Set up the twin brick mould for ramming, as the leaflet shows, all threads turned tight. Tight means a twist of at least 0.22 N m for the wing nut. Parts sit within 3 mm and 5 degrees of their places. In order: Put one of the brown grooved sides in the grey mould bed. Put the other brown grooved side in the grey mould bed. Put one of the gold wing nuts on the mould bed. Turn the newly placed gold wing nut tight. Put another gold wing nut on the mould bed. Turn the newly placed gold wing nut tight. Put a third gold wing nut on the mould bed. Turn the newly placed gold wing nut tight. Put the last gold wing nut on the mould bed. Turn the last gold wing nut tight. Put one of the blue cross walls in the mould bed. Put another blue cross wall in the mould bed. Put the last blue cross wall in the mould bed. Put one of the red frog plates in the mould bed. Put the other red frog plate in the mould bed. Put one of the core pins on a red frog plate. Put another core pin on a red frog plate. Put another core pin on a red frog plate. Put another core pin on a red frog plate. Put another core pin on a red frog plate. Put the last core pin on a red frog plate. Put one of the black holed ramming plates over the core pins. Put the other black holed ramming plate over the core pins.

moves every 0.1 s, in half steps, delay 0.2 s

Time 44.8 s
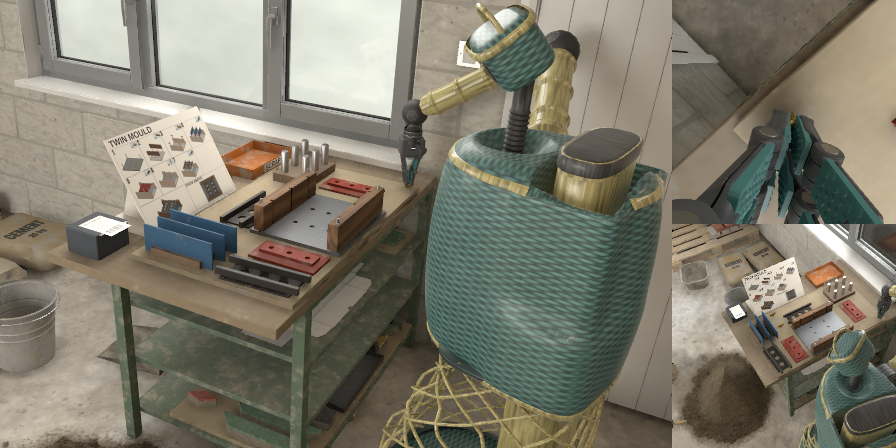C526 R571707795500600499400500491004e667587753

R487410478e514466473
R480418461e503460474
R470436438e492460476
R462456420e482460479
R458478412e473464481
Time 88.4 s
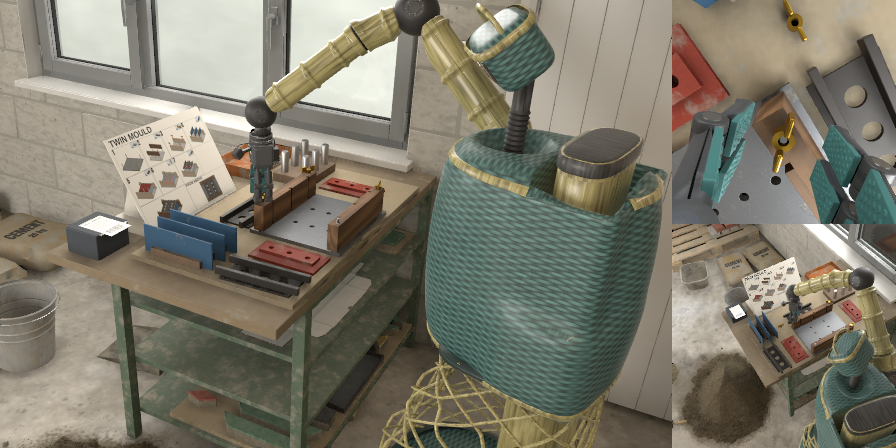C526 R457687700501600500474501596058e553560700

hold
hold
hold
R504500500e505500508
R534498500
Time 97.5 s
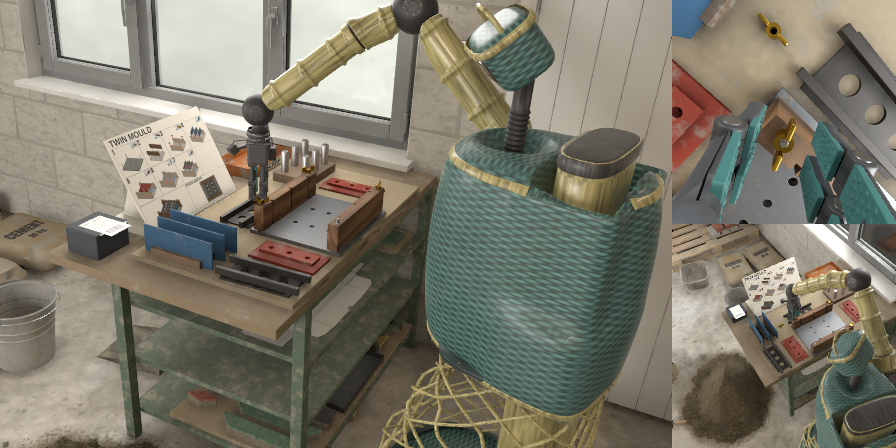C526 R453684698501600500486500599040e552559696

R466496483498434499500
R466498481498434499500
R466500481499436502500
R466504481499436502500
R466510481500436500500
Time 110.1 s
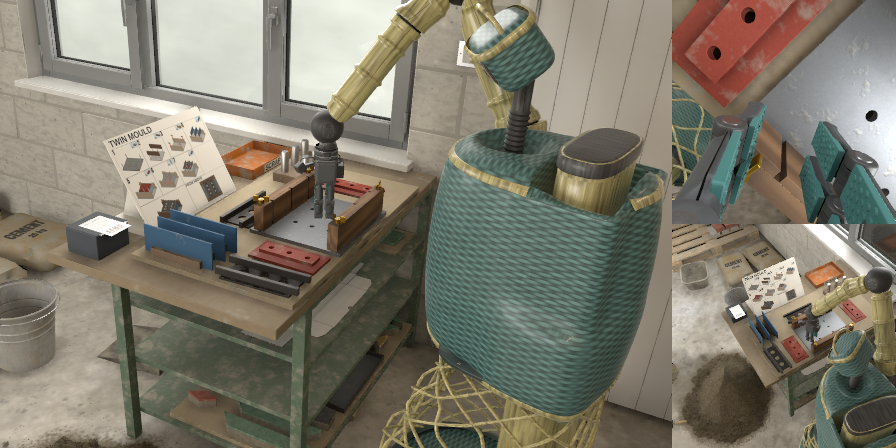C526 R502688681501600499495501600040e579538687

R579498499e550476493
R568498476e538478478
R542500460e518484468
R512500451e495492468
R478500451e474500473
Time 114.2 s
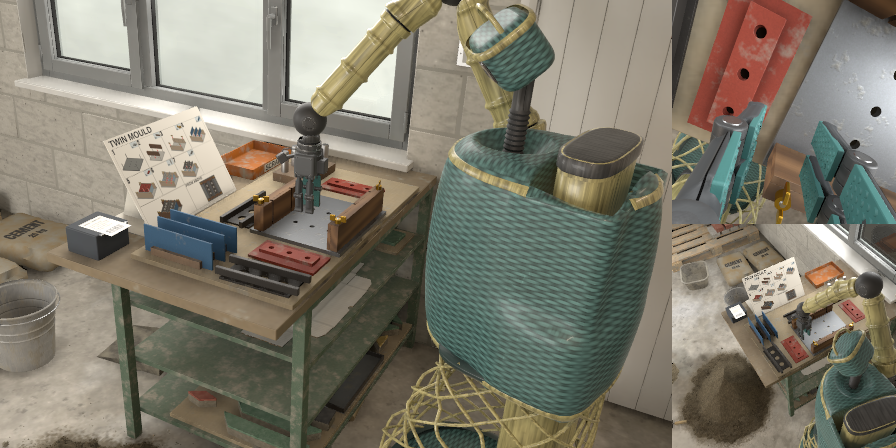C526 R482683673502600500533500594040e567539671

R395500502499506502500e439542503
R395500502499506502500e438546505
R397502502501506503500
R397500502501506503500
R397500502499506502500
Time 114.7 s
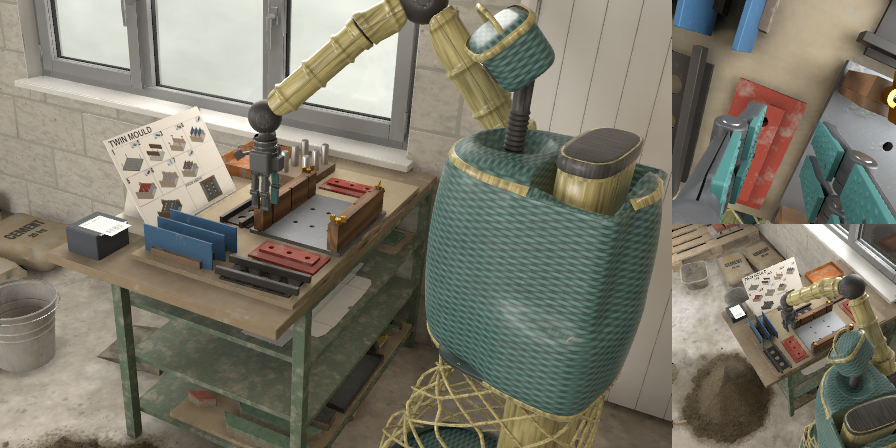C526 R456683675501600500538500593040e550551670

R397502502499506502500e439560514
R397504502501506503500e440566525
R401508502501506503500e442572530
R414518502e447574529
R431526502499504502500e454564515
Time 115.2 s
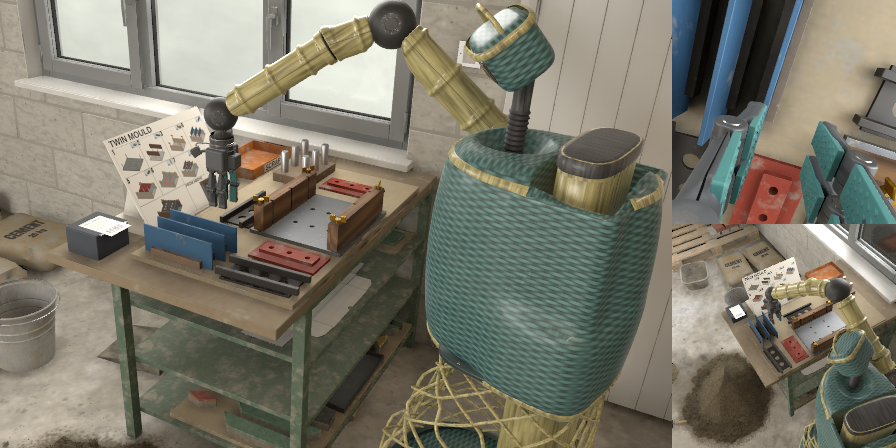C526 R428683676501600500543500590040e533568675

R461520501e473536503
Re492510499
hold
hold
hold
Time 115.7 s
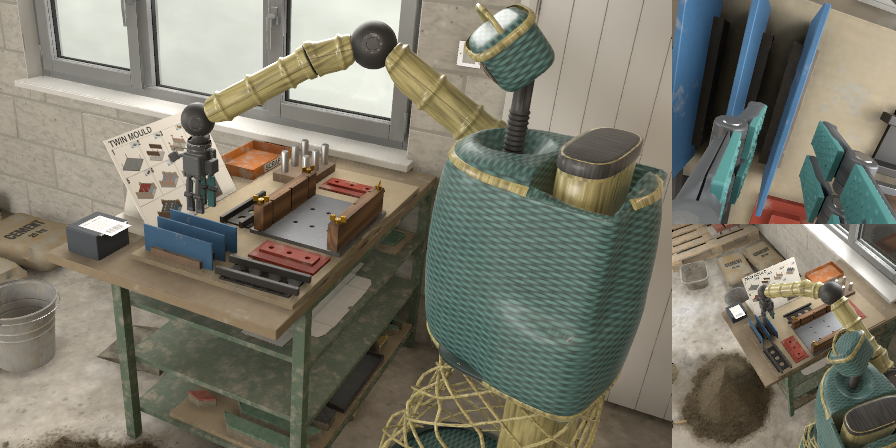C526 R419687676501600500545500589040e526577677

R500500500
R502516501
R501550503500502500500e487528523
R499570502e482540532
R499566502e483534522
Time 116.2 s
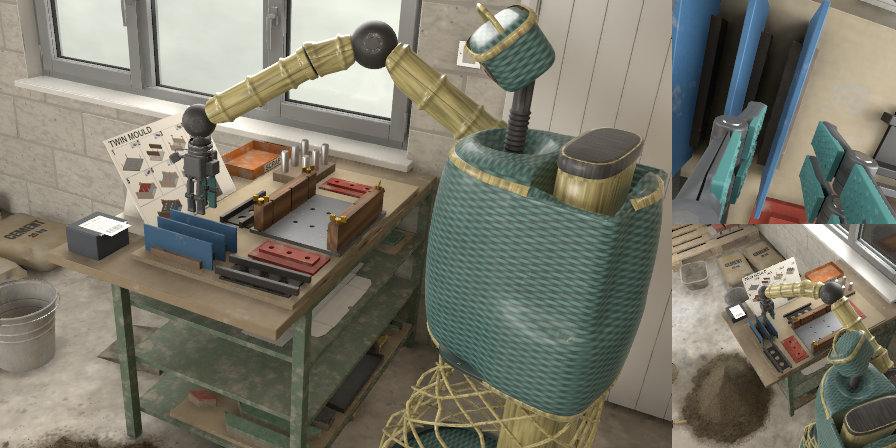C526 R419692676501600500545500589040e525579678

R501542498e489520507
Re496508500
R500502500
hold
hold
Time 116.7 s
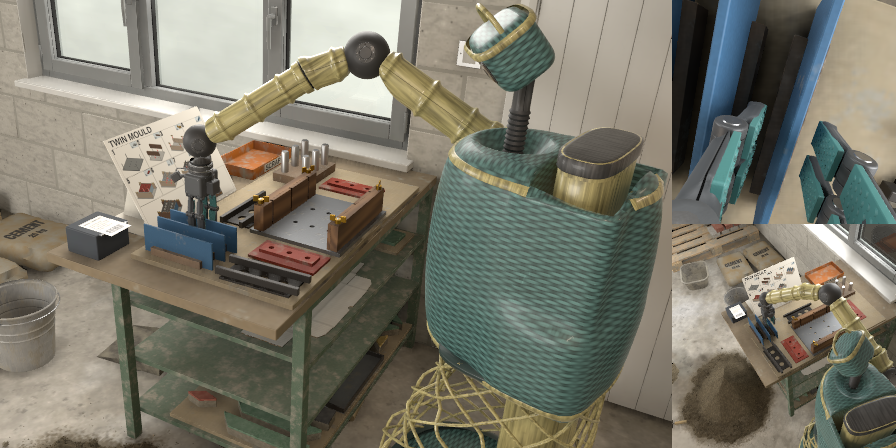C526 R419702676501600500545500589040e523585681

R501500498500500500460
hold
hold
hold
hold
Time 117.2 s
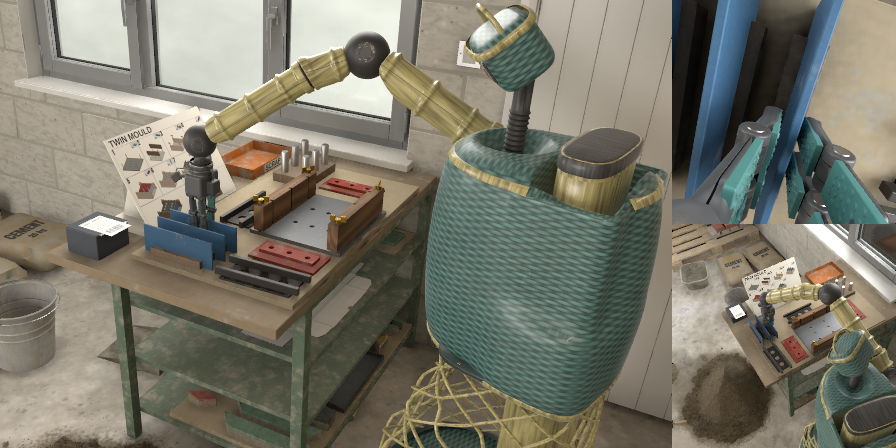C526 R419702676501600500545500589006e523585681

hold
R500480500
R500448500
R502412501
R508390503
R521392506e541444505
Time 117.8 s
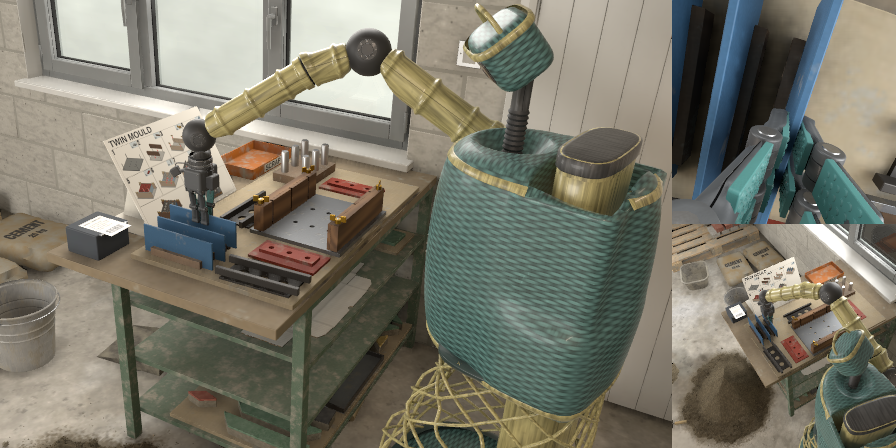C526 R419693676501600500545500589006e526580680

R541404511e553438513
R566426518e564430517
R587448524e573428523
R599470526e576432524
R605484528501500498500e576440526
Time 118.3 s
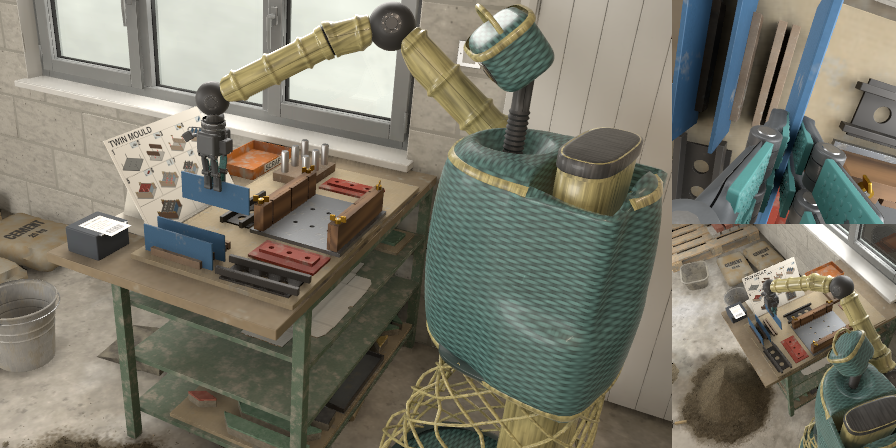C526 R433672680500600500545500589006e541563684

R607492529
R607494529
R607494529
R607494527
R604498526
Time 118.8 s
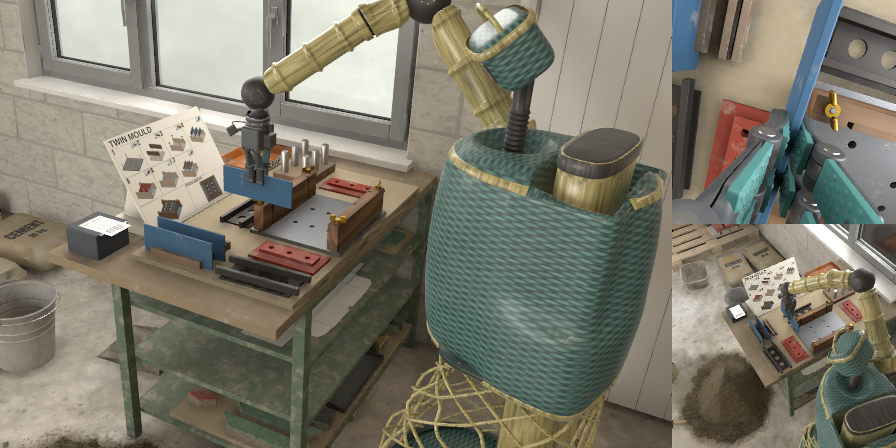C526 R461671687500600500545500589006e562548689

R597502525e568472523
R583512522
R566526518
R541528511
R518512504
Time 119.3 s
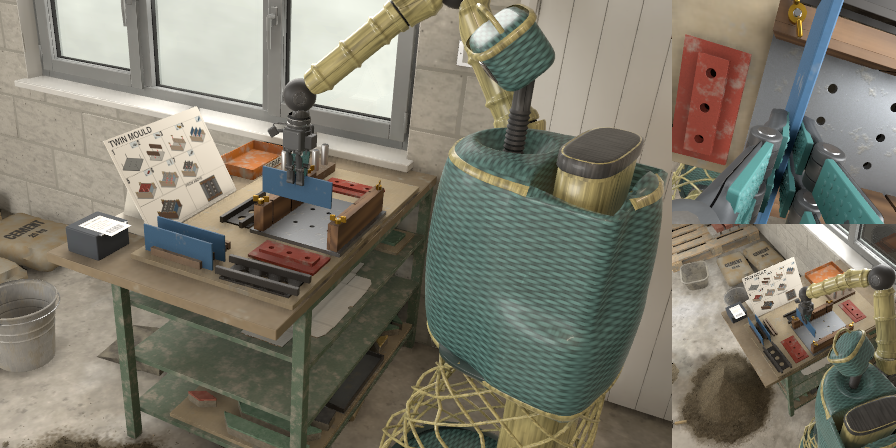C526 R485675693500600500545500589006e578541694

hold
hold
hold
R499502497
R499510497499500502500
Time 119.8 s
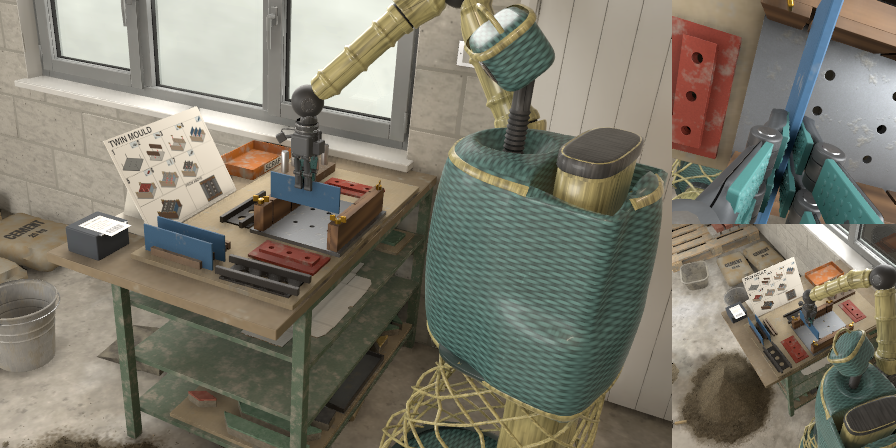C526 R488677693501600500545500589006e578541695

R500512500
R500508500
R501502498
R501498498
hold
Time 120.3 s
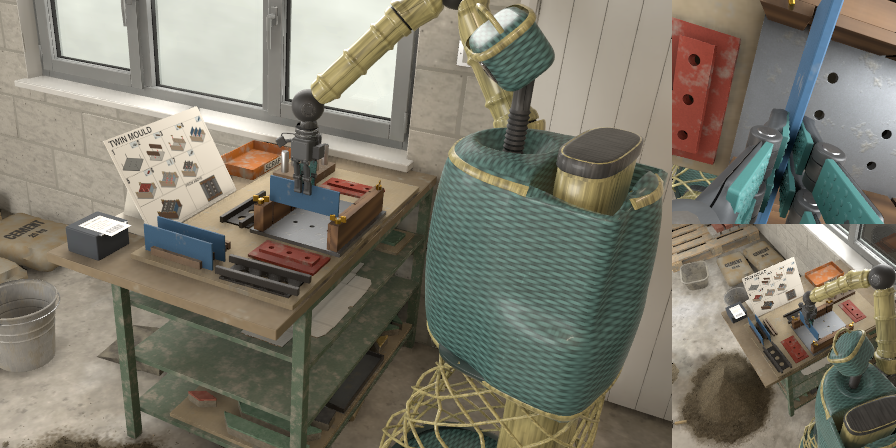C526 R487680693500600500545500589006e577542695

hold
R501524498
R501556498
R500572500e455532513
R500566500e459530513
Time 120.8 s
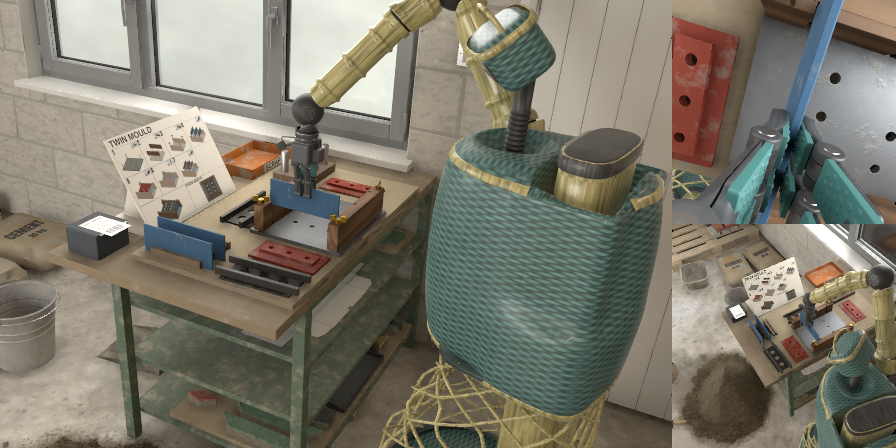C526 R487687693500600499545501589006e572544695

R502546501e468522505
R503526499e480514501
R501506498e492506499
Re498502499
hold
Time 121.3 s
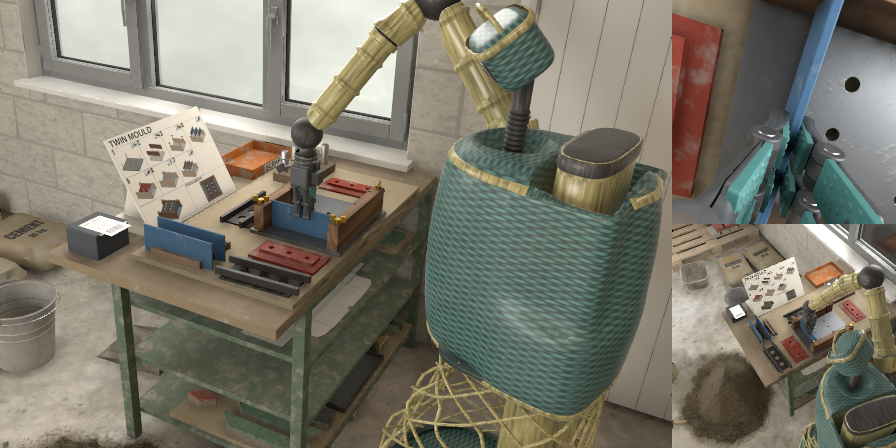C526 R487699693500600499545500589006e565550697

hold
R500500500500500500534
hold
hold
hold
R497482497
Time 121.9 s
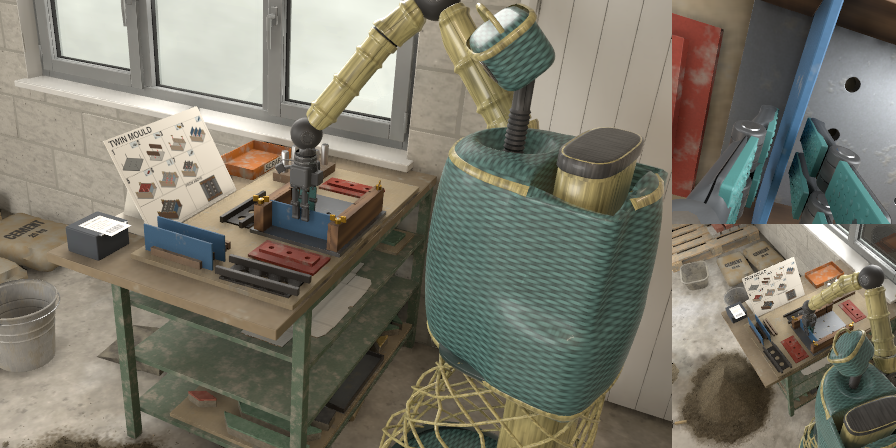C526 R487699693500600499545500589041e565550697

R489448494
R469428486
R443430475
R419452466
R404476460
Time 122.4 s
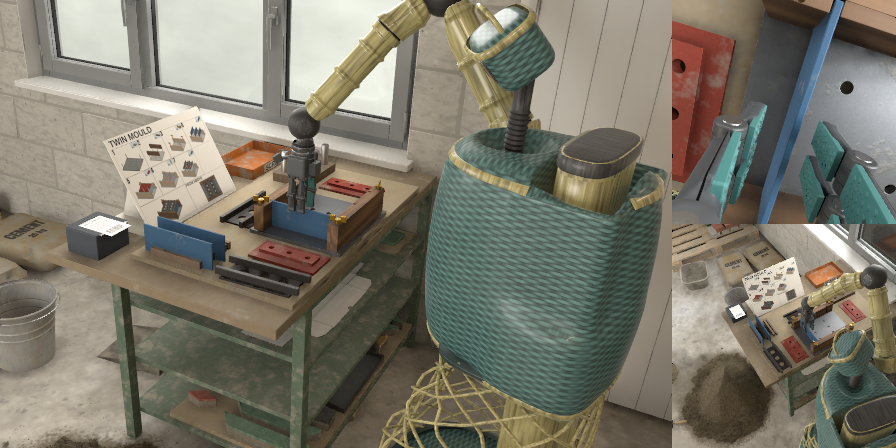C526 R483688691500600499545500589040e568546694

R397492455
R397498455
R397502455
R396502457e431548472
R396500457501498503500e431552472
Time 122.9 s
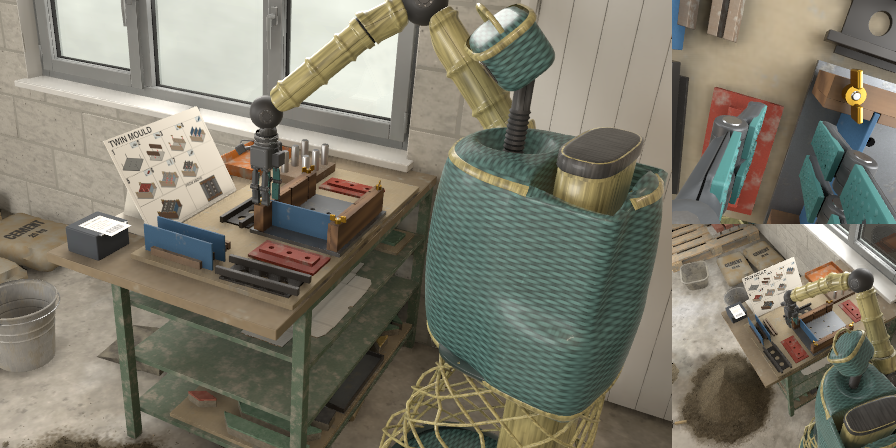C526 R456682681501600500545500589040e550555686

R396500457e433554467
R399502456e432560464
R399506456e432564464
R408514462e435568467
R421524466e443572487
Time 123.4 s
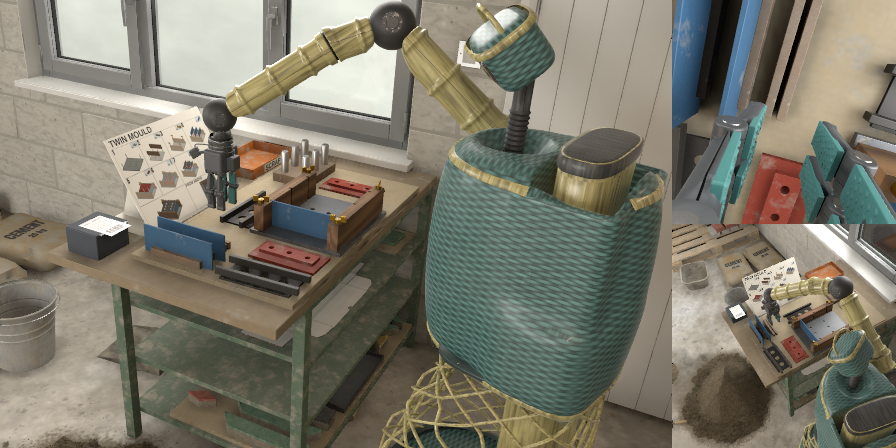C526 R428683670501600500545499590040e531571677

R446524478e460560504
R475514493e482530508
hold
hold
R502500501500500500500
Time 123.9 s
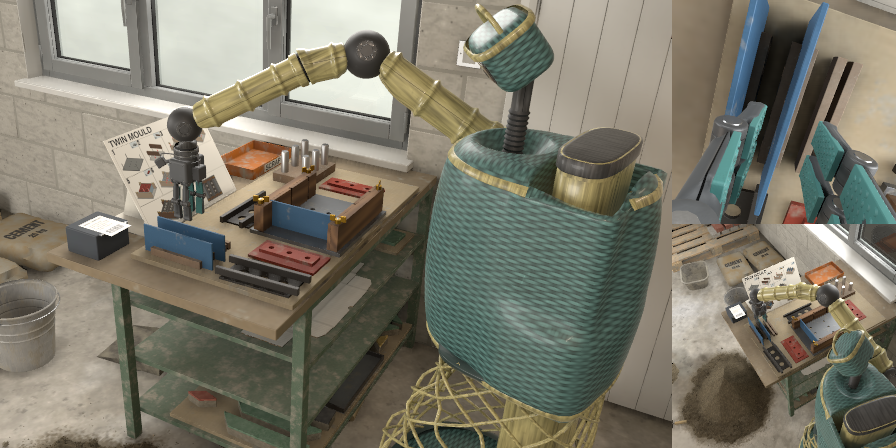C526 R413687664501600500545500590040e522583676

hold
hold
hold
R500532500
R499566502500502500500
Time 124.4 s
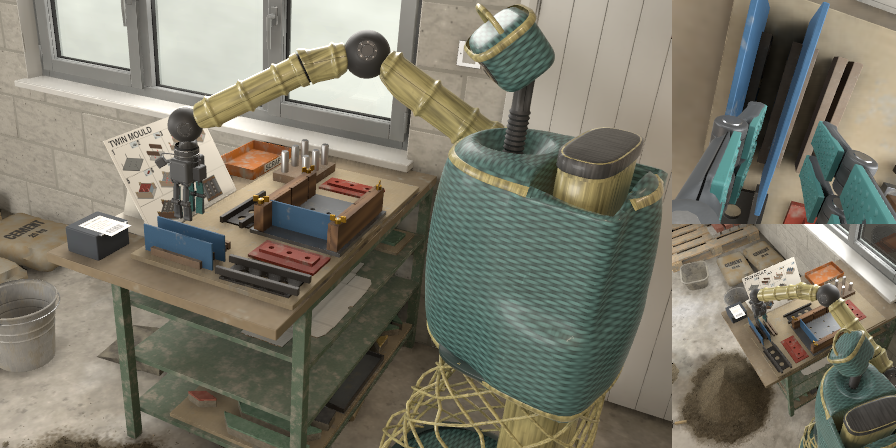C526 R413687664501600500545500590040e522583676

R499574502e483538517
R500556500e487536529
R502530501e494522521
hold
hold
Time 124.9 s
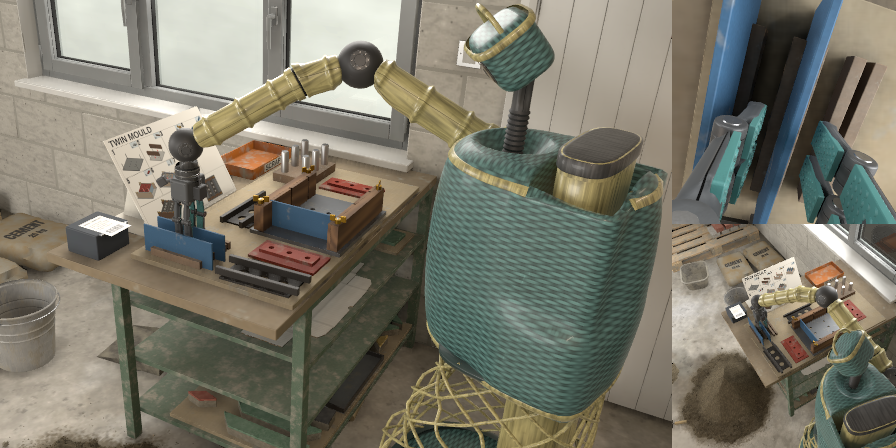C526 R413702664501600500545500589040e519591681

hold
R502498501500500500460
hold
hold
hold
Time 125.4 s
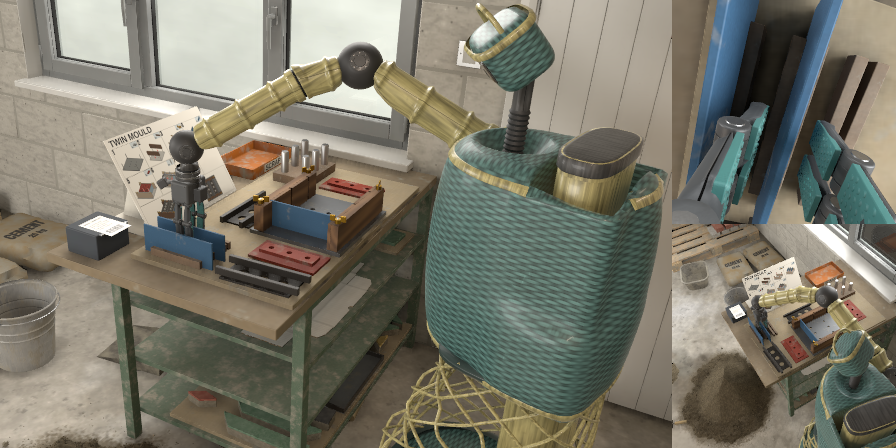C526 R413702664501600500545499589017e519591681

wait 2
R498494499
R498466499
R500432500
R506404502
R511394506e530452505
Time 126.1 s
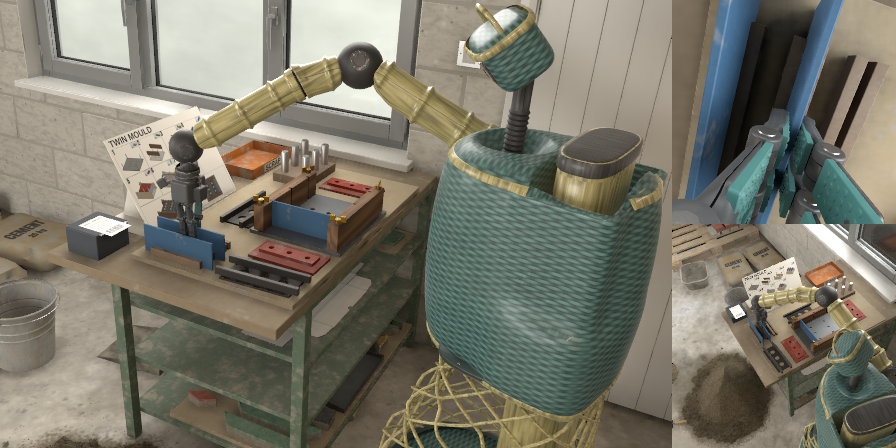C526 R413696664501600500545499589006e520588680

R524400515
R542412526
R562434540
R577456550
R585478557e569446551
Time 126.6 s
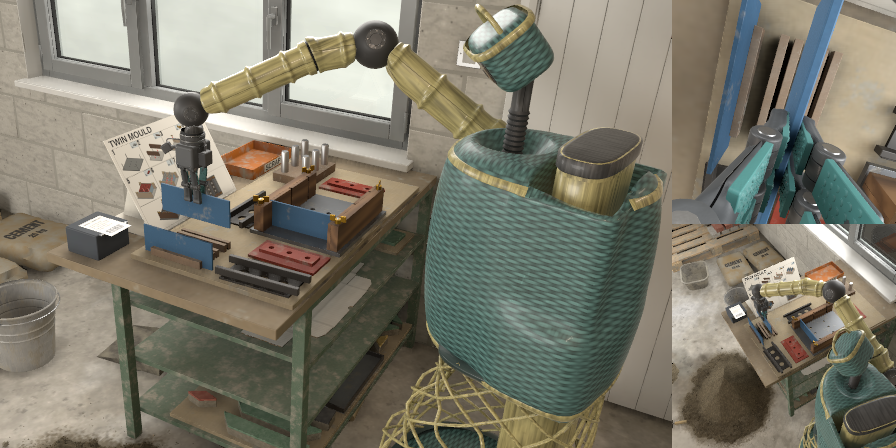C526 R420674668500600500545500589006e533572684

R589488559e569452555
R590494557e569458551
R590494557
R591494555
R590494557
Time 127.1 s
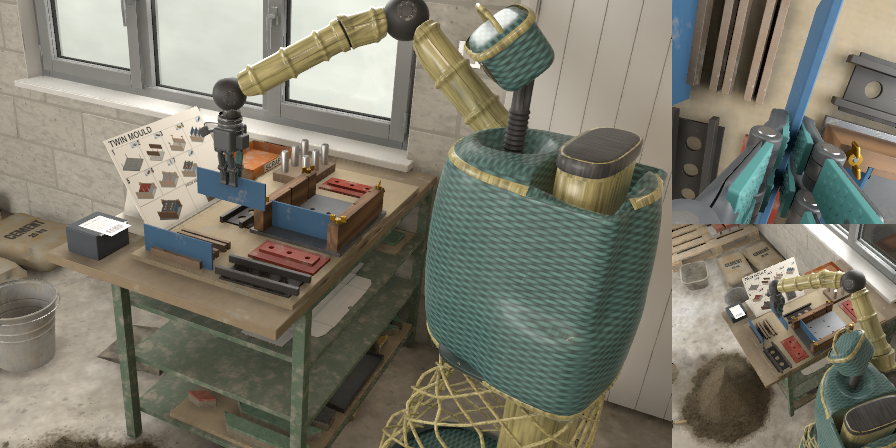C526 R443671683500600500545500589006e552559697

R590494557e573472546
R589494559
R589494559
R590494557
R591494555e577484539
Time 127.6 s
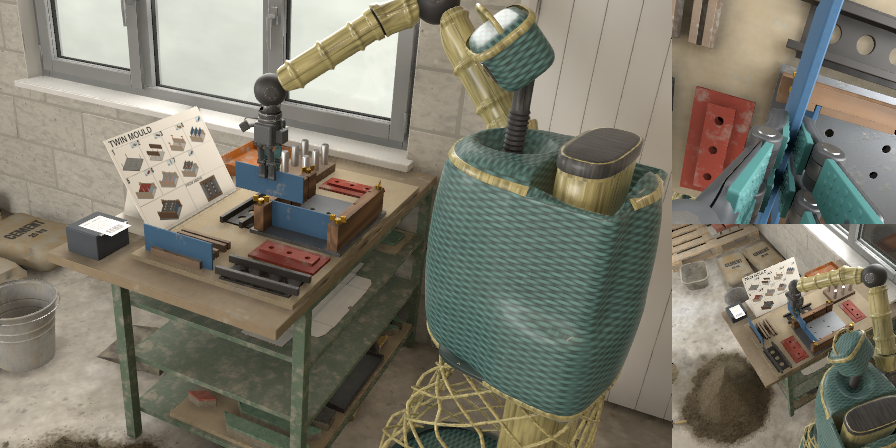C526 R467671698500600500545500589006e572551708

R588496556
R582500554
R576508547
R561520537
R545530527e525508524
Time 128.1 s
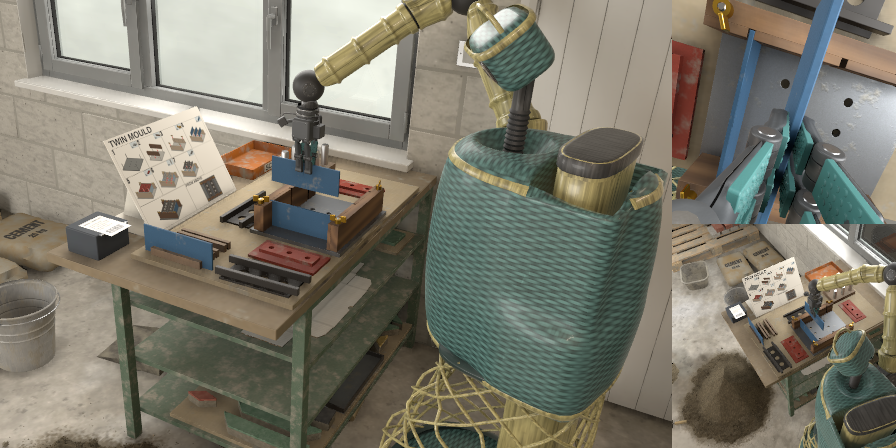C526 R491672712500600500545500589006e592547717

R524520515e511508517
Re502502505
hold
hold
R500502500500498500500
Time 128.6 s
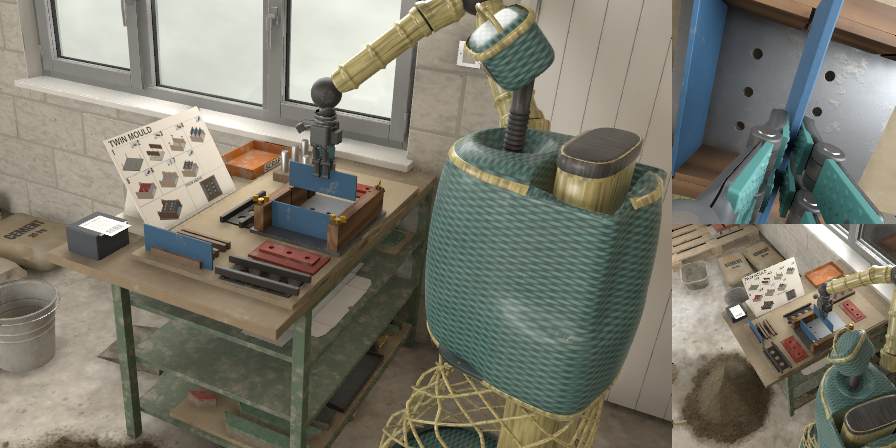C526 R499677717501600500545500589006e596548720

R500510500
R499512497
R499510497
hold
hold
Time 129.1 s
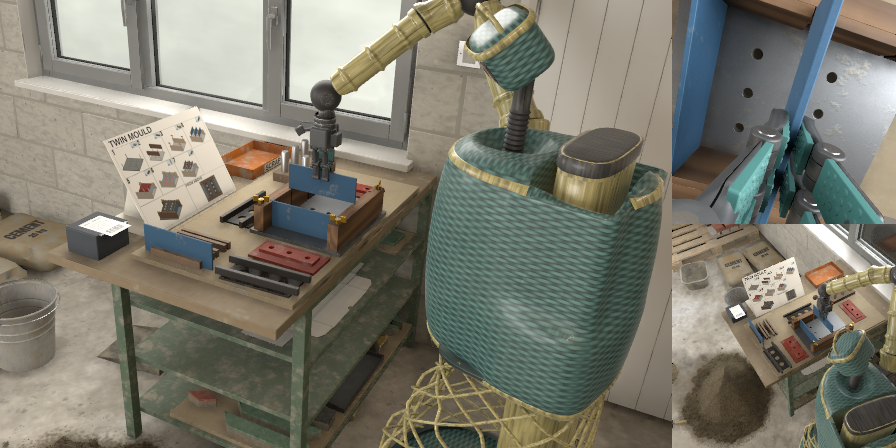C526 R499680717501600500544500590006e594549720

hold
R501524498
R501556498
R501572498
R501566498e462528511
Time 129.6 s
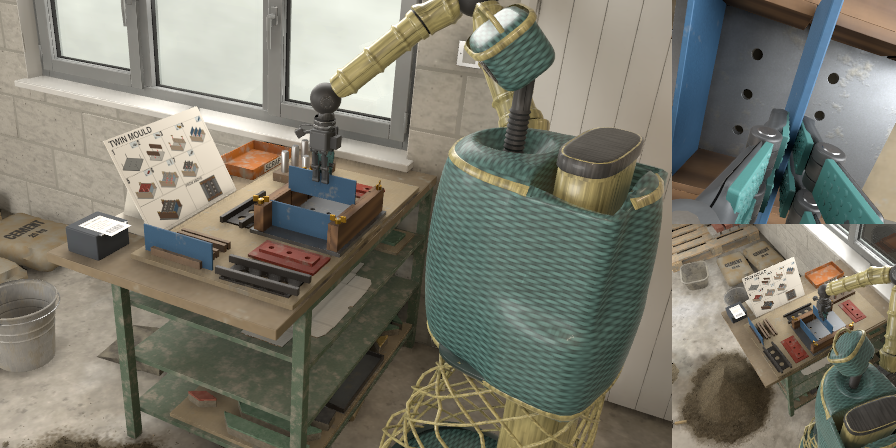C526 R499685717501600500544500590006e590551721

R503546499e473522509
R501526498
R501506498
R501498498
hold
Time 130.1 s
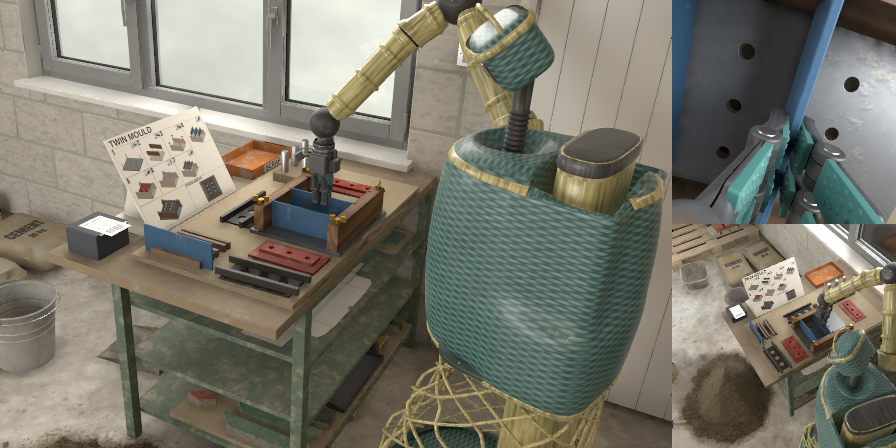C526 R499699717501600500544500590006e583556722

hold
R500502500500500500534
hold
hold
hold
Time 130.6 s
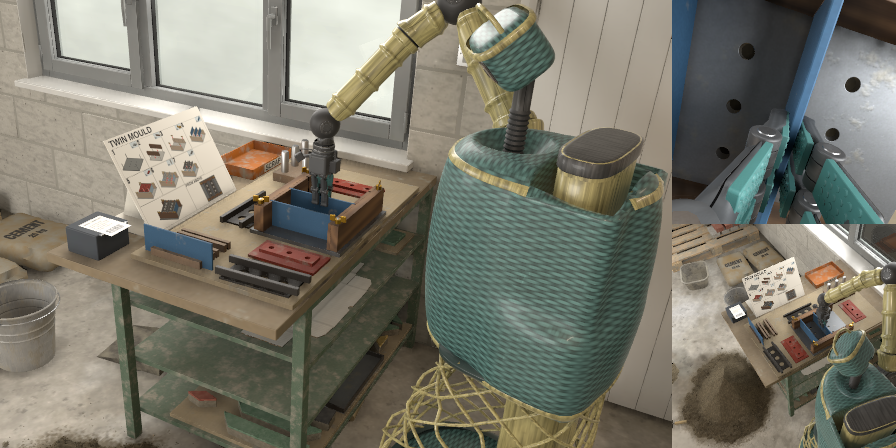C526 R499699717501600500544500590032e583556722

R501500498
hold
R497482497
R490448492
R473428480
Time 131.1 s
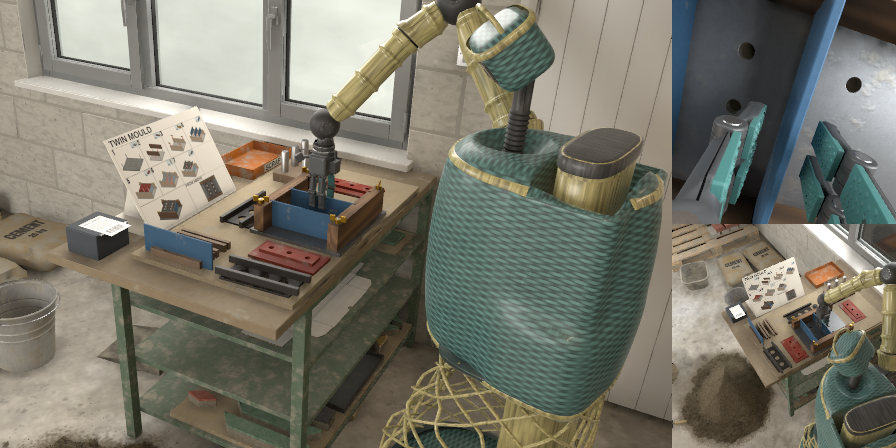C526 R499698717501600500544500590040e583555722

R452430463e496484475
R431450449e468494471
R420474440e443504464
R415490436e429512461
R411498435e425518461
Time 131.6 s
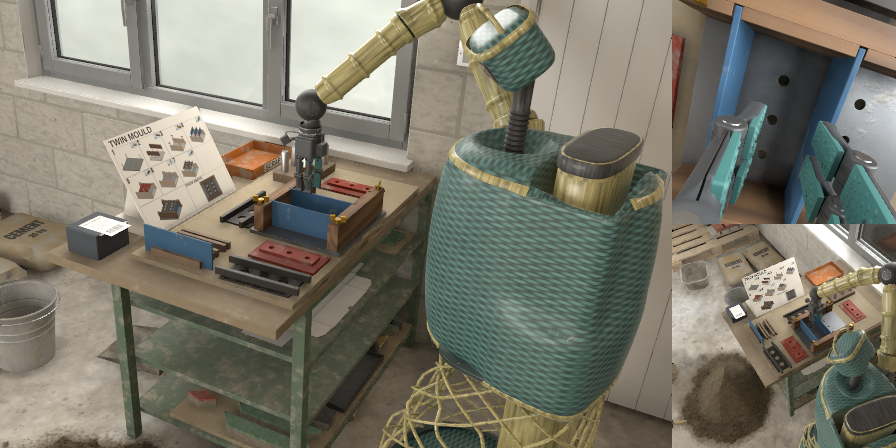C526 R485683707501600500544500590040e579552714

R411500435e425520461
R412500433e427522460
R414500434e431526457
R413500436e433528456
R413500436e433530456
